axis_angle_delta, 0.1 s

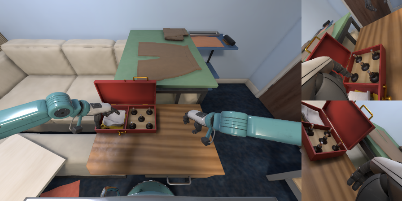R 402 -194 852, 0 0 -100, 91 42 0, 40, tips 15 19 124, 21 74 125, 4 74 125. L 432 210 867, 1 -1 -100, -68 74 -1, 68, tips 15 10 124, 16 -104 124, 6 -43 74. Base. Head 0 50. Camera 148 0 1351, 64 0 -77, 0 -100 0

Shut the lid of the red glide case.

right position: 0.0 0.0 0.0; gripper: 4.0; thumb: 0.0 0.0 0.0; index: 0.0 0.0 0.0; middle: 0.0 0.0 0.0
left position: -0.1 -2.4 1.8; rotation: -0.12 -0.13 0.98 7.7; gripper: 4.6; thumb: 0.0 -1.5 0.1; index: 0.0 1.7 0.2; middle: 0.0 0.0 0.0
